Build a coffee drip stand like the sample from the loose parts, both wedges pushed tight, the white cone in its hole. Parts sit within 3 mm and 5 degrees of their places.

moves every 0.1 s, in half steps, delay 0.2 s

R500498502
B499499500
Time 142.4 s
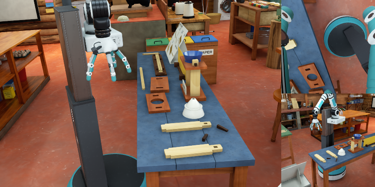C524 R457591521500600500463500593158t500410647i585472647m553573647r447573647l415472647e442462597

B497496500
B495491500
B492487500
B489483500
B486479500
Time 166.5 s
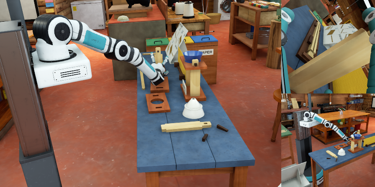C524 R516646696504499600600501496156t500414647i582474647m551570647r449570647l418474647e464578574

R499490470i495501500m498496500r502496500l505501500
R499490468498500498500t500498500i496501500m498497500r502497500l504501500
R500484464494498497500t500498500
R502476458487498493500t500501500
R505468455479498488500t500501500i497501500m499498500r501498500l503501500
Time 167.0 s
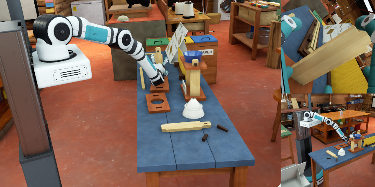C524 R516644689505501600600500495136t500423647i572477647m545561647r455561647l428477647e469564576

R508462457470496485500t500506501i490503501m494491501r506491501l510503501
R508456461468494483500t500501500i501500500m500499500r500499500l499500500
R508456465468494481500i503499500l498499500
R507456467466496481500m503504499r497504499
R507456469466496481500
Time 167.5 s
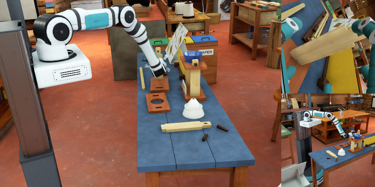C524 R518635677503523597599487500127t500427647i567478647m542557647r458557647l433478647e474535574

R507454469468496481500
R507456467468496481500l499500500
R504454463468496479500
R504454461468496479500
R504454457468498479500
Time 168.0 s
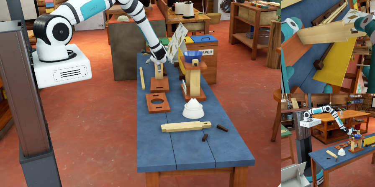C524 R520625669507551586595470510132t500426647i571477647m544560646r456560646l430477647e470510570

R505456453469498477500
R505458449471494477500
R506460445471494477500
R512464440471494477500
R513468434471492477500
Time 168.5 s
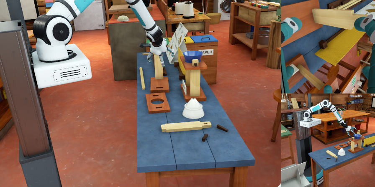C524 R521614656517571569586456524133t500426647i571477647m544560646r456560646l430477647e462492563

R516472424473490477500
R520478418475488476500
R525490409473484477500
R528500403474482481500
R532510398476480484500
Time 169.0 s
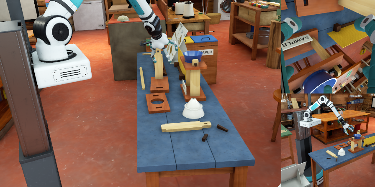C524 R527607636528581552572446544133t500426647i571477647m544560646r456560646l430477647e458481554

R532522398477480488500
R530530400477480492500
R526538403477480494500
R524542403480480498500
R522544403480480500500
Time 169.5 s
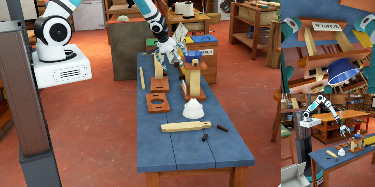C524 R536614606529588538552452571133t500426647i571477647m544560646r456560646l430477647e463480546

R522546405480480502500
R520546405482480502500
R516548404482480504500
R516550406483480506500
R515552408483480506500
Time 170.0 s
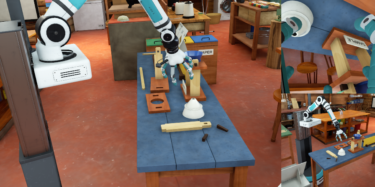C524 R541626582522593528539465585133t500426647i571477647m544560646r456560646l430477647e473486539

R512552406483478506500
R509554409483478506500
R505556411483478508500
R503560415483478508500
R502566419483478508500
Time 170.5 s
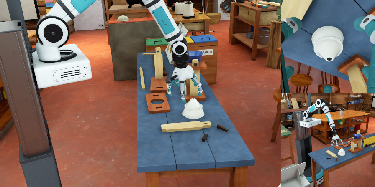C524 R545641557511598516521482596133t500426647i571477647m544560646r456560646l430477647e484496531

R497566430485478508500
R492562443486478505500
R491552457488482505500
R491542471490486505500
R494526483494492503500
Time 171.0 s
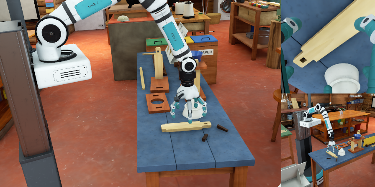C524 R544659538502600504501496600133t500426647i571477647m544560646r456560646l430477647e492510526

hold
R498498498
hold
hold
hold
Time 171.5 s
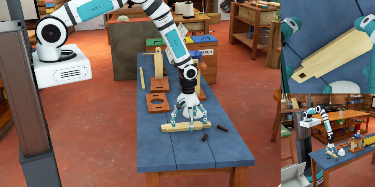C524 R543664535499600500496500600133t500426647i571477647m544560646r456560646l430477647e493512526

hold
R498500500
hold
R500500500
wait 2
R498512498
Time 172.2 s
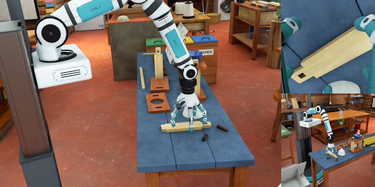C524 R543664535500600500496500600133t500426647i571477647m544560646r456560646l430477647e493513526

R496526498498500500500
R498530498
R500524500500500498500
R498522498
R498518498
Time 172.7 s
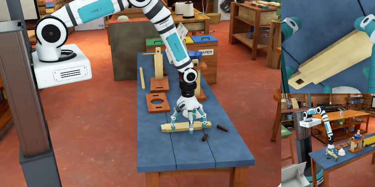C524 R543669535499600499496501600133t500426647i571477647m544560646r456560646l430477647e495518527

R498512498
hold
hold
hold
Rt500504500i497501500m497497500r503497500l503501500
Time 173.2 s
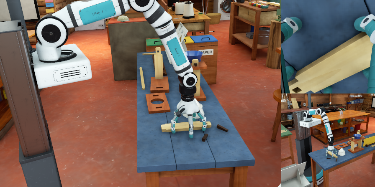C524 R543673535500600499496501600132t500426647i571477647m544560646r456560646l430477647e495520527

Rt500507500i494502500m495494500r505494500l506502500
Rt500510500i491503500m494492500r507492500l509503500
Rt500509500i490504500m493491500r507491500l510503500
Rt500507500i489504500m493491500r506491500l511504500
Rt500505500i495501500m497496500r503495500l504501500
Rt500505500i495501500m501500500r500500501l504502500
Rt500494500i498501500m499498500r501498500l502501500
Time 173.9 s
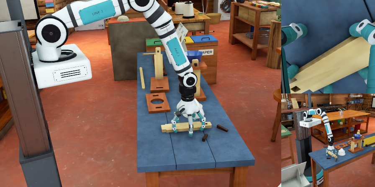C524 R543673535500600499496501600107t500438647i559481647m536550646r464550646l442480647e495520527

Rt500498500i492504500m495492500r506492500l508504500
Rt500504500i486506499m490485499r510485499l515506499
Rt500511499i481507497m487482497r513482497l519508497
Ri484508497m488483497r511483497
Rt500501500i505502500m502499500r498499500l495502500
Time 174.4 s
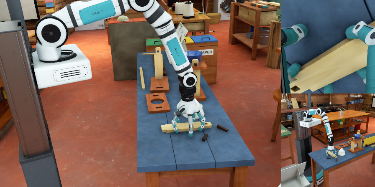C524 R543673535500600499496501600101t500440647i551480647m533547647r467547647l449480647e495520527

Ri510502501r495500500l490501501
Ri512502501m505500500l488502501
Ri510503501m504499501r496499500l490503501
Rt500499500i507505500m504498500r497498500l493505500
Ri505506500l495506500
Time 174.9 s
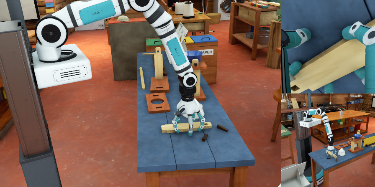C524 R543673535500600499496501600099t500444647i553478646m533547646r467548646l447478647e495520527

Ri504507500r498497500l497507500
Ri502507500m501496500
Rm500495500r499495500l499506500
Ri501506500m500494500r499494500l499506500
R498484498i500506500l500506499
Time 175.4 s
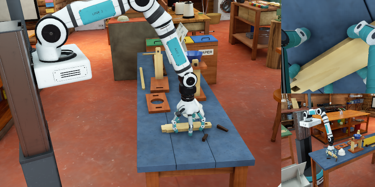C524 R543673535500600499496501600102t500443647i557481647m535549647r465549647l443481647e495520527

R500462498m499493500r500493500l501507499
R498436504500498496500i499507499m499492500r500492500
R495416511501494490500m499491500l501507500
R491412525502490482500i498507500r501491500l502507500
R482424544503486474500i498507500m499490500r501490500
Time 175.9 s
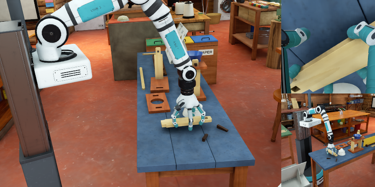C524 R543660536504600500494501600102t500443647i557482646m535549647r465549647l443481646e491509527

R478440561507482471500i497507500l503508500
R477454571509480471500m498489499r501489500
R477466573511480473500l504508500
R475472573513478474500i496508499m498488499
R475474573516478476500r502488499l505509499
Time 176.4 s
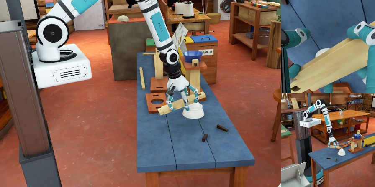C524 R539645553529595509477498597101t500443647i556481647m534549647r466549647l443481647e480493534

R476476575518478478500i495508499m497488499
R475478573520478480500m497487499r502487499
R477478571522476480500i494509499m497487498l506509499
R479478569522476482500m497486498r502487498l506510499
R481478568522476482500r502486498
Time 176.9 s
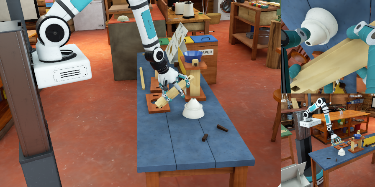C524 R533639574544584532456490589101t500443647i556481646m534548647r466548647l444481647e475489541

R483478568522476482500i494510499m496486498l507510499
R485480570522474484500i493511500l507511499
R485482572522474484500r503486499
R488484574522476484500m496486499l508512499
R490486573524476483500i492512499m496485498r503486498
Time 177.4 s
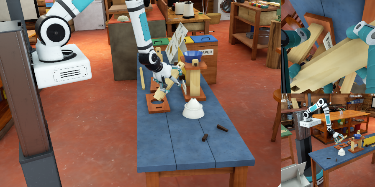C524 R529633595547567558434483573100t500443647i556481647m534547646r466547647l444481647e475493546

R490486573524474483500
R490486573522474484500r503485498l509513498
R490486573522476484500i491513498m495484498
R490486573522476484500
R490486573522476484500r503484498l509514498
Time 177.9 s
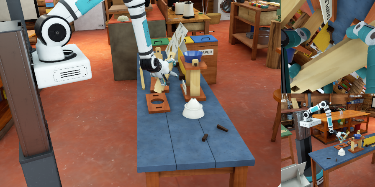C524 R526629617539546580417481552100t500443647i556481647m534547646r466547646l444481646e478502553

R491486571522476484500i491514498r504484498l510514498
R491486571522476484500i490514498m495483498
R493488569522476484500l510515498
R493490569524476481500m494483498r504483498
R493496567522476482500i490515498l511515498
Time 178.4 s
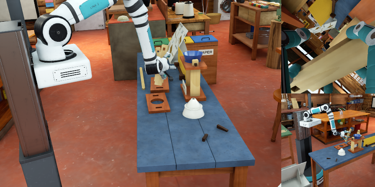C524 R523625639525522594405487528100t500443647i556481647m534547646r466547646l444481646e480514560

R495506565522476484500i489515498m494482498l511516498
R496520557521480486500
R496538541515486488500i489516498l512516498
R496548523509492491500r504482499
R499548506m493481498l512517498
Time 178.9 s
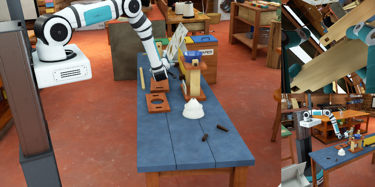C524 R521628656507502600400498507100t500443647i555481647m534547646r466547646l445481646e481536566

R500534498i488516497r505481498
R500514496
Ri488517497
Ri488517497m493480497l513518497
Ri488517497
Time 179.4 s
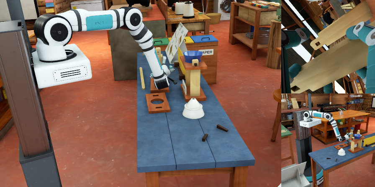C524 R521636657506500600400500506100t500443647i555481646m534548647r466547647l445481647e481545566

Rr505480497
Rm493479497
R500496496i487518497m492479497l513519497
hold
Rm492478497r506479497l514519497
hold
Rm492478496l514520496
Rr506479496
R500502498i487519497m492477496r506478496
R500506498500498500500l514520496
R498510496
R498510496i486519497l514521496
R498506496m491476496
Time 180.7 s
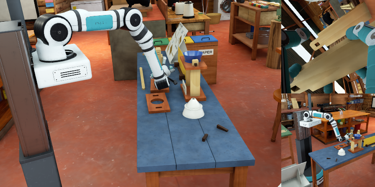C524 R521637657505500600400500505100t500443647i555481646m534547647r466547647l445481647e481547566

R500502498i486520497r506477496l515521496
R500502498
R500502498l515522496
R498504496
R498504496m491475495l515522495
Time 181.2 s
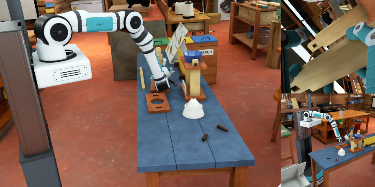C524 R521640657505500600400500505100t500443647i555481647m534547647r466547647l445481647e481549566

Rr507476495
R500498498i486521496
Rm491474495l515523495
hold
R498498496
R498506498i485521496m490474495r507475495
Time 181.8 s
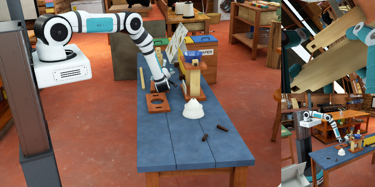C524 R521641657505500600400500505100t500443647i555481647m534547647r466547646l445481647e481550566

R500514498
R500516498i485522495m490473494l516524495
R500516496
hold
Rr507474495
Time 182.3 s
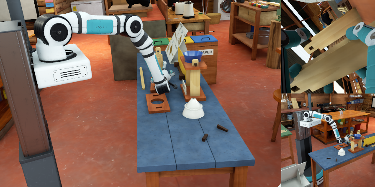C524 R521645657505500600400500505100t500443647i554481647m534547647r466547646l445481647e481554565

Rm491472494
R498498498r508473495l512524495
Ri486522496
Ri486523496m491471494l511524495
Rr509472495
R498500498i487523496l510524495
hold
Rm491470494
Rr510471495l510524496
Rm491470493r510471494l509524495
Rt500496500i505500500m503501500r499501500l494499500
Rt500493500i509499500m506505500r497505500l489498500
Rt500490500i514498500m509509500r494508500l485497500
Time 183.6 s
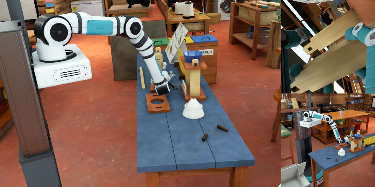C524 R521645657505500600400500505101t500442647i553481647m533548647r465548646l447482646e481554565

Rt500489500i519497499m511511499r492511500l481496499
Rt500488500i519496498m508510500r492510500
Rt500489500i514496499m506508500r494508500l491497500
Rt500490500m504507500r495507500l494498500
Rt500491500i505497501m505508500r495507500l493497501
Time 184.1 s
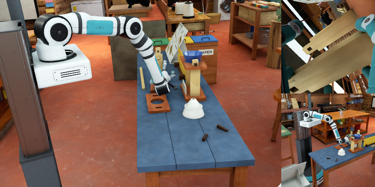C524 R521646657505500600400500505135t500426647i576476646m545561647r456561647l426477646e481555566

Rt500490500i505497501m506509500r494508500l491497500
Rt500490500i506498501m505507500r495507500l492497500
hold
hold
R498492476t500503500i498500500m499499500r501499500l502501500
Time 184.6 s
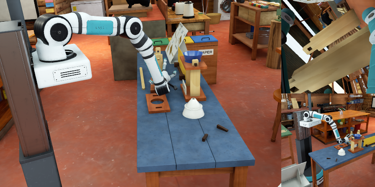C524 R521646657505500600400500505158t500410647i586472646m553572646r448572647l415472646e481555566

R497488456t500505500i495501500m497497500r502497500l505501500
R500482446496502498500t500507502i489503504m493491504r506491504l511504504
R502480445492504497500t500500499i500500499m500499500r500499500l501500500
R503480453481506496500t500501500i498501501m498497501r502498501l503501501
R500486462473508495500t500509502i486505502m491488502r509488502l515505502
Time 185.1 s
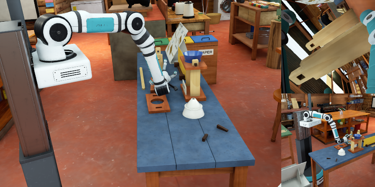C524 R521643646507504600400501507151t500416648i579474649m549567649r451567649l422475648e484546562

R495490470469510493500t500499500i501500499m501502499r499502499l498499499
R493498475465512496500t500498499m503504498r497504498
R492500479465512496500
R490502479465510494500
R488504479465510496500r499501499
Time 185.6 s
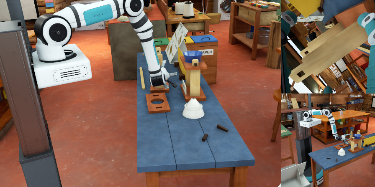C524 R520642638518532593402509515153t500415647i580474647m549568647r451568647l420474647e483526561

R486506479465510496500
R484506480465510496500
R486506477465510496500
R485508473465508496500
R485508471464508498500
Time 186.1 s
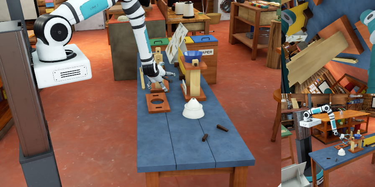C524 R517645633528559576404520520155t500415647i581474647m550569647r450569647l419473647e475512564

R483508468464506498500
R482508464464504500500
R486508461464502502500
R486508459462500504500
R487512457462500506500
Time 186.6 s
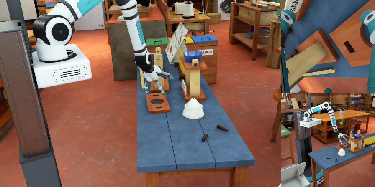C524 R513649623531580551405527516155t500415647i581474647m550569647r450569647l419473647e468503566

R489514455465498508500
R489516453467496511500
R493518450467496513500
R497522448470494517500
R499526450472494521500
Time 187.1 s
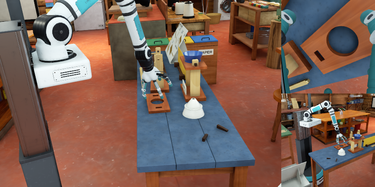C524 R510654610522595522403522505155t500415647i581474647m550569647r450569647l419473647e467501567

R499530450474492523500
R501530454480492520500
R502526464486494518500
R503522470489496513500
R500510482495498507500
